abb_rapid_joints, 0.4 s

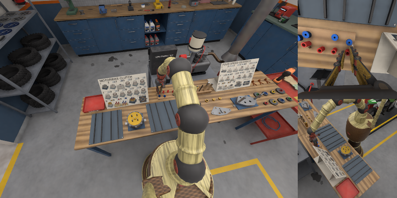R joints 6 40 29 69 0 42 -14, 710 -68 33, 0 0 -100, -13 99 0, 16. Torso joints 321. Base. Camera 52 176 926, 54 -11 -83, -20 -98 0
MoveAbsJ [5.9,39.5,29.4,68.5,0.2,42.0,-13.6], vmax, fine, tool0;
g_MoveTo 16.4;
Set_torso [321.2];
Set_base [0.0,0.0,0.0];

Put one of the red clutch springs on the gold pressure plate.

MoveAbsJ [4.2,30.3,29.7,75.1,0.1,44.4,-11.9], vmax, fine, tool0;
g_MoveTo 6.5;
